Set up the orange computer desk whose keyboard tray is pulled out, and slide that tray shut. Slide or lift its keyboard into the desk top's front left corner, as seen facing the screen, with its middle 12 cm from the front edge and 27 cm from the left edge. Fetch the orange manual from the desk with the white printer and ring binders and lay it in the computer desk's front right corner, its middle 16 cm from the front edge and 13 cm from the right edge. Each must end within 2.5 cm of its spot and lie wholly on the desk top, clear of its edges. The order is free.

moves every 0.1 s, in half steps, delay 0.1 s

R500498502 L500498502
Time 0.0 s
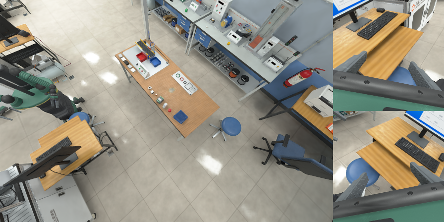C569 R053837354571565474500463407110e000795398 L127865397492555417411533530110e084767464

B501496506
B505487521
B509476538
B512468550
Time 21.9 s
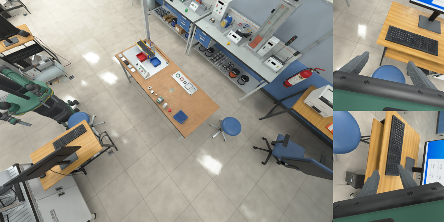C569 R088853330567570475565429475049e000771370 L146840396547575453429499429099e051767470

B461520545
B455523554
B449525561
B445527565
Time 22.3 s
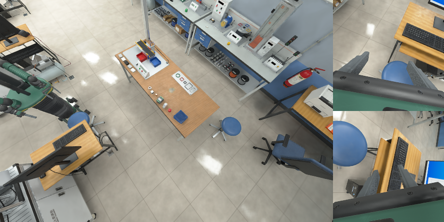C569 R095852360570570484568428484049e000770383 L144840433553574459440499420099e040767492

B443528568
B443527568
B445526565
B449525560
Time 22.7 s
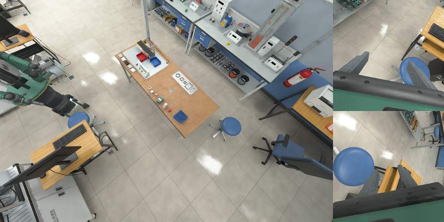C569 R099852405571570498570429499049e000771403 L132840487560574471457499410099e018767523

R498498494 B455523554
B463519545
B472515535
B481510523
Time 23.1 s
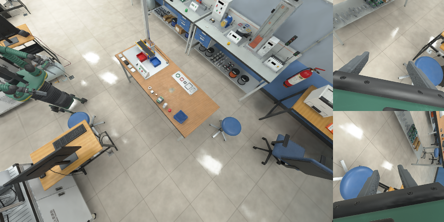C569 R095852442571570510569428510049e000771420 L114840529564574481473499404099e000767544

B491505511
B499502503
B505503502
B509506505
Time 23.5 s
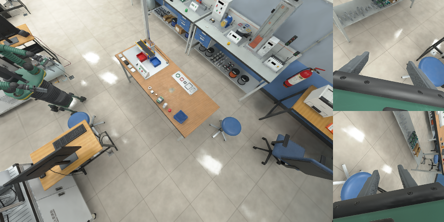C569 R093852451570570514568428513049e000771424 L108840538565574484478499403099e000767549

B512509508
B515511510
B519514512
B523517515
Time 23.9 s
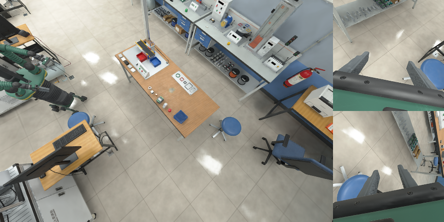C569 R100852456570570516568428515049e000771426 L113840543566574486480499402099e000767552

B526519517
B529521519
B532523522
B535526524
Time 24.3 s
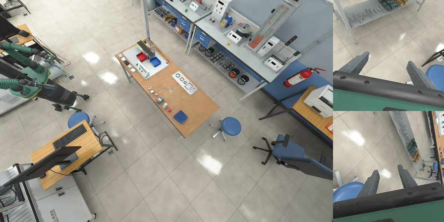C569 R116852468569570519567428518049e002771433 L124840556566574489485499401099e004767559

B538528526
B541531528
B543533529
B546534531
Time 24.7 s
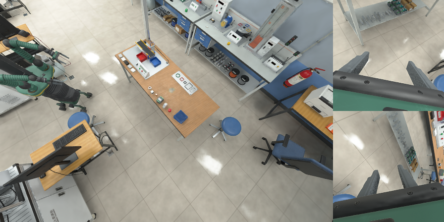C569 R137852489567570525566428524049e026771445 L138840577567574495493499400099e018767570

B548536533
B550538534
B551539535
B553540536
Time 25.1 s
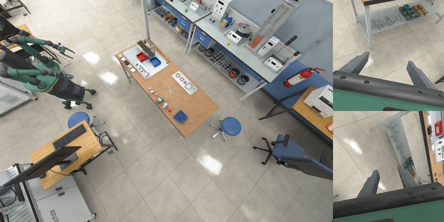C569 R158852513565570531563428529049e056771462 L152840601567574501502499400099e035767586

B555541537
B556543538
B556544538
B557544539
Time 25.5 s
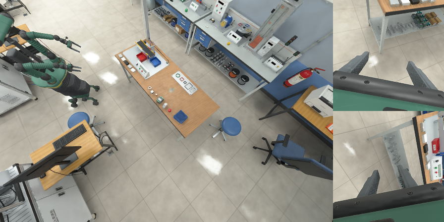C569 R186852552560570539559428537049e088771485 L168840638566574509515499401099e053767606

B558544539
B558544539
B558544540
B557544540
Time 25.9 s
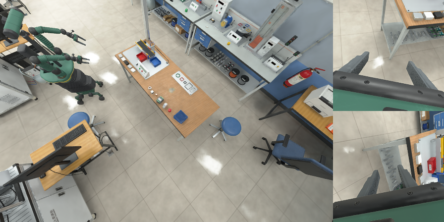C569 R207852592555570546554428544049e118771514 L179840676565574517527499404099e068767629

B557544539
R496496502500500500500 B557543538
B556542538
B554542537
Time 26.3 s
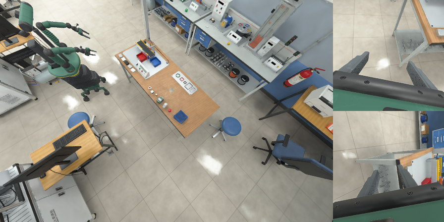C569 R222852629550570551549428550049e144771546 L184840709562574524537499407099e081767654

B553541536
B552539535
B550538534
B548537533
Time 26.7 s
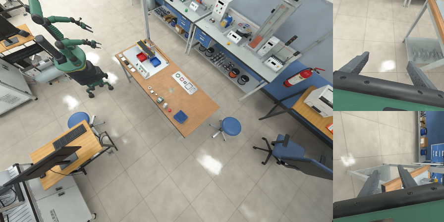C569 R234852676543570557542429556049e165771578 L186840750559574532549499413099e090767679

B546535532
B543532530
B541530528
B538529526
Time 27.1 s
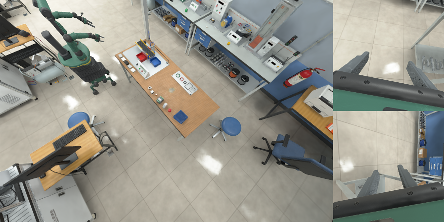C569 R239852713537570561536429560049e180771608 L184840782555574537557499418099e095767701

B535527524
B533524522
B530521519
B526519517
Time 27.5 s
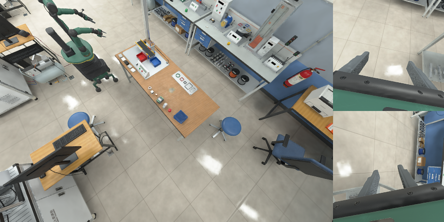C569 R240852741532570564532429562049e190771632 L180840806552574542563499423099e098767718

B522517515
B519514513
B516512511
B513509509
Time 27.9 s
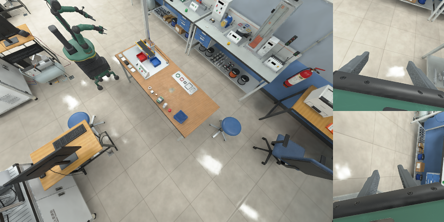C569 R240852759529570565529429564049e195771648 L177840821550574544567499426099e099767729

B509506506
B504503503
hold
hold
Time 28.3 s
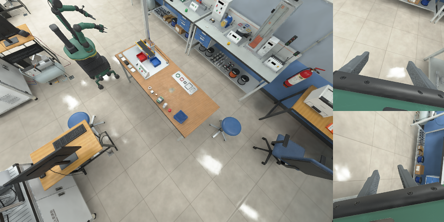C569 R239853766528570566527429565049e197771654 L175840827549574545568499427099e099767733

hold
hold
hold
hold
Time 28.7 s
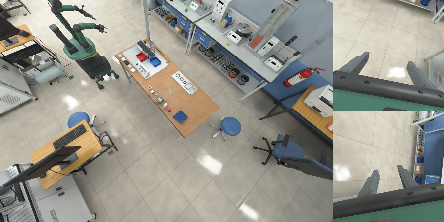C569 R239852765528570566527429564049e197771654 L175840826549574545568499427099e099767733

hold
hold
B502501499
B506502498
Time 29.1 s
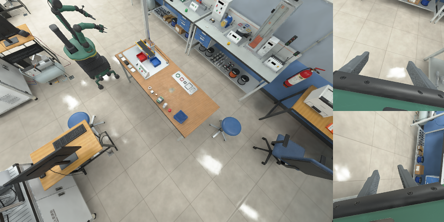C569 R239852765528570566527428564049e197771654 L175840826549574545568499427099e099767733

B510503497
B513504497
B516505496
B519506494
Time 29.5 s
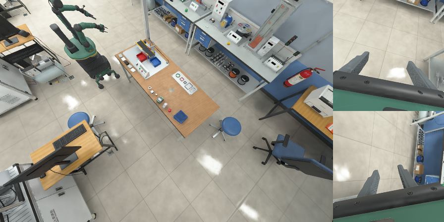C569 R242852768528570566528428564049e198771657 L178840829550574545568499427099e102767737

B523507493
B526508492
B529509491
B532510491
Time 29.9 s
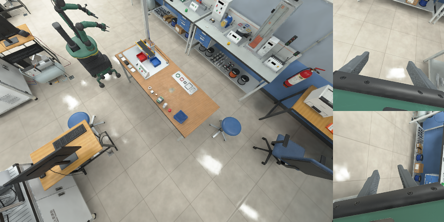C569 R248852775530570565529428563049e203771665 L186840837551574544566499425099e108767747

B535511490
B538512489
B540513488
B543513487
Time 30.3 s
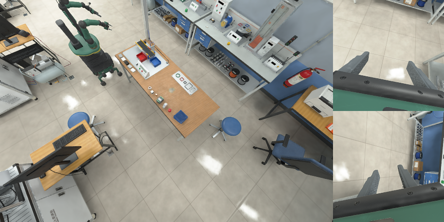C569 R258852783531570564531428563049e210771677 L197840848552574542564499423099e118767762

B546514486
B549515486
B551516485
B554516484
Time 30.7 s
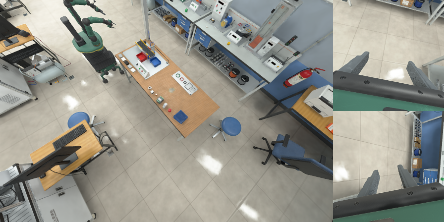C569 R274852798534570563534428561049e220771692 L216840865554574540561499420099e131767781

B556517484
B557518483
B559518482
B562518482
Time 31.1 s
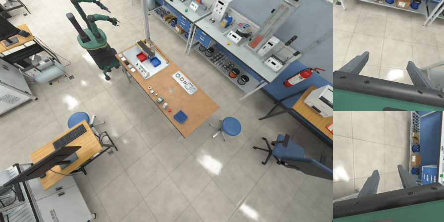C569 R292852813537570561537428559049e233771710 L238840883556574537556499417099e149767803

B563519482
B564520481
B566520480
B567520480
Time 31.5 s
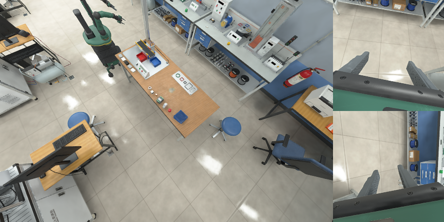C569 R311852827540570559540429557049e248771729 L260840900557574534552499415099e170767827

B568520480
B569521480
B570521480
B570521479
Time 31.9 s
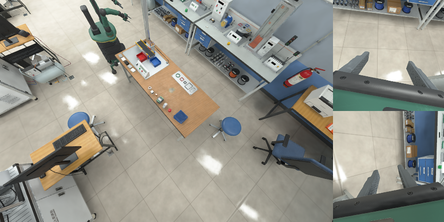C569 R338852845545570556544428554049e267771749 L293840921560574530546499411099e195767852

B571521479
B571522479
B571522479
B571521479
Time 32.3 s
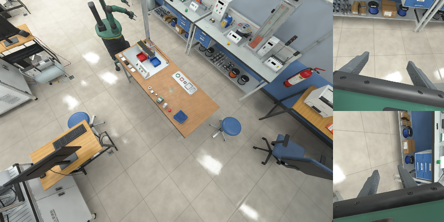C569 R364852859548570553547429551049e287771769 L324840938562574526540499408099e222767876

B571521479
B570521480
B569521480
B569521480
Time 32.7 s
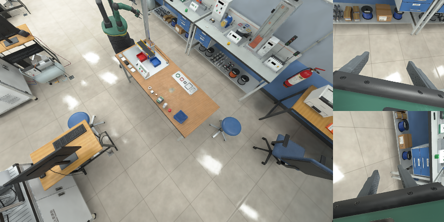C569 R392852872551570550551429548049e309771787 L357840954563574522534499406099e251767898

B568520480
B567520480
B565520480
B564520481
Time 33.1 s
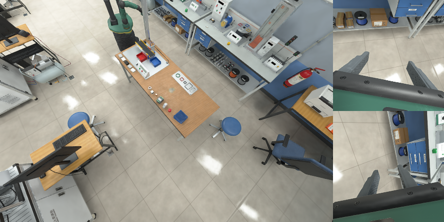C569 R419852883554570546554429545049e331771803 L389840966564574518528499404099e280767918

B563519482
B561518482
B559518482
B557517483
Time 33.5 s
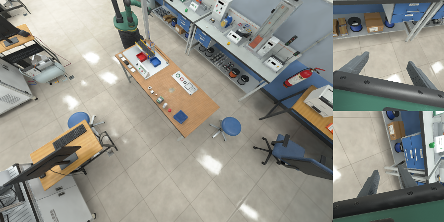C569 R445852892557570543556429542049e352771816 L420840976565574514522499403099e307767934

B555517484
B553516485
B551516485
B548515486
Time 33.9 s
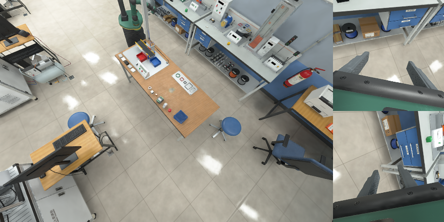C569 R467852897559570540558429539049e371771827 L447840983566574511517499402099e333767947

B546514486
B543513487
B540512488
B537512489
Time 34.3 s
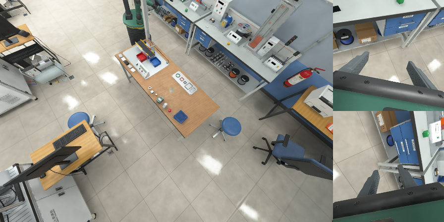C569 R487852902561570537560429536049e387771836 L470840988566574508513499401099e354767957

B534511490
B531510491
B529509492
B526508492
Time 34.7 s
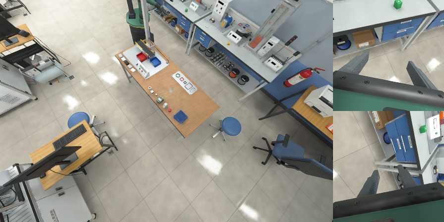C569 R502852904562570535561429534049e400771842 L488840992567574506510499400099e371767964

B522506493
B518505495
B515505496
B512504496
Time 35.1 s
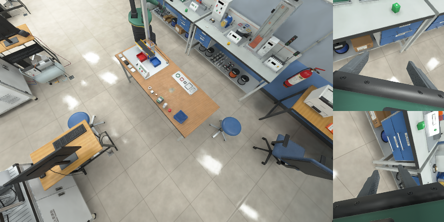C569 R511852906563570534562429533049e408771845 L499840993567574504508499400099e382767968

B509503497
B505502499
hold
B502499499
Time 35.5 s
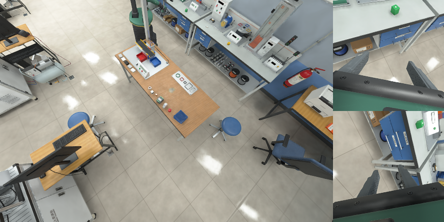C569 R515852906563570534562429533049e411771847 L504840994567574504507499400099e386767970

B505498497
B509497496
B513496495
B517494494
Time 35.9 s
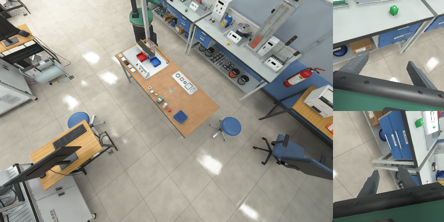C569 R517852905563570533562428532049e413771846 L506840992567574503506499400099e389767969

B521493492
B525492490
B528491489
B531489488
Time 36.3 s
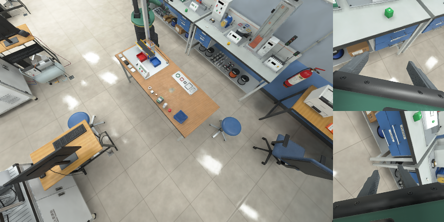C569 R524852900564570532563428531049e421771843 L515840988567574502504499400099e399767967

B534488486
B538487485
B541486484
B544485482
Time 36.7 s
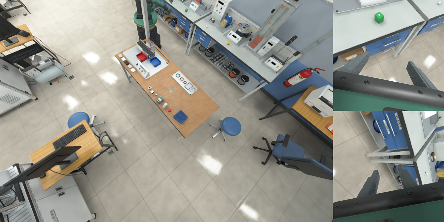C569 R540852889565570529564428528049e433771837 L536840977567574499500499400099e417767962

B546484481
B549482480
B552481479
B555481479
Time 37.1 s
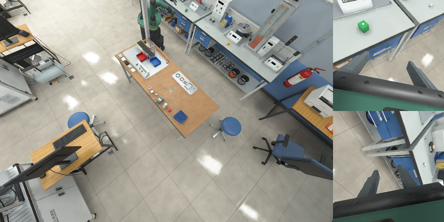C569 R559852874567570525566429524049e449771828 L560840962567574495494499400099e440767954

B557480478
B559479476
B560479475
B562478475
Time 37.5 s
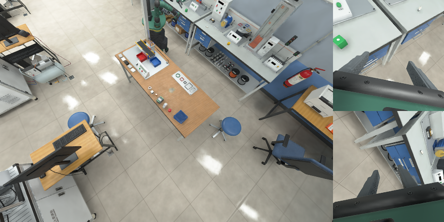C569 R582852854569570520567429519049e469771816 L589840942566574490487499401099e469767942

B564477475
B566477474
B566476473
B567476473
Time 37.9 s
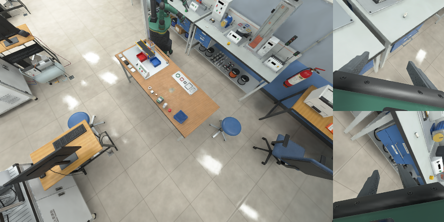C569 R605852830570570515569429514049e489771802 L619840917565574485479499402099e500767927

B568476473
B569475472
B569475472
B569475473
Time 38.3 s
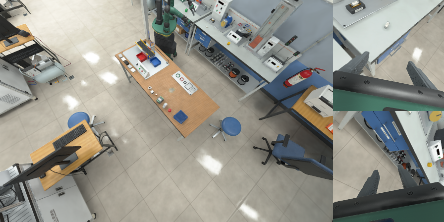C569 R628852802571570509569429508049e510771784 L649840888564574479470499404099e531767908

B569475473
B569475472
B569476472
B568476473
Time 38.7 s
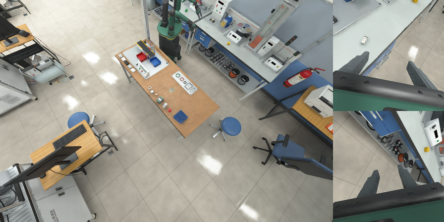C569 R646852776571570503570429503049e529771764 L674840860562574475463499407099e561767885

B567476473
B566477474
B564477474
B563477475
